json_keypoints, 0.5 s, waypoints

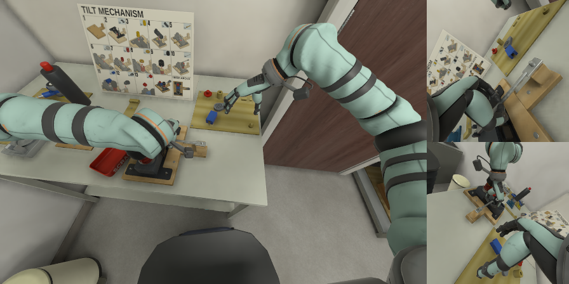R 514 -135 128, 0 1 -100, 19 98 1, 75, tips 12 -4 104, 20 84 106, 6 83 106. L 474 82 51, 3 14 -99, -98 18 0, 1, tips 15 -28 91, 16 -45 92, 5 -37 54. Base. Head -6 42. Camera 217 -10 440, 52 -8 -85, -10 -99 3
{"right": {"points": [514.3, -136.0, 247.7, 505.2, -181.6, 127.3, 523.6, -88.8, 128.0], "thumb": [12.4, -4.0, 104.4], "index": [20.3, 83.8, 105.7], "middle": [5.5, 82.6, 105.8]}, "left": {"points": [470.6, 65.4, 169.8, 463.9, 84.4, 51.1, 484.2, 80.6, 51.1], "thumb": [14.6, -28.0, 90.6], "index": [15.7, -45.1, 92.3], "middle": [5.2, -37.4, 53.7]}, "base": [0.0, 0.0, 0.000], "head": [-0.106, 0.733]}

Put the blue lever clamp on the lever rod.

{"right": {"points": [535.8, -117.9, 242.7, 510.1, -158.4, 122.3, 562.7, -76.3, 123.0], "thumb": [12.6, -5.3, 104.3], "index": [20.2, 84.7, 105.6], "middle": [5.5, 84.1, 105.6]}, "left": {"points": [470.6, 65.4, 209.8, 458.1, 85.5, 91.0, 489.9, 79.5, 91.1], "thumb": [14.6, -20.8, 90.5], "index": [14.7, -55.8, 91.3], "middle": [5.2, -36.4, 57.7]}, "base": [0.1, 0.2, 0.000], "head": [-0.091, 0.733]}
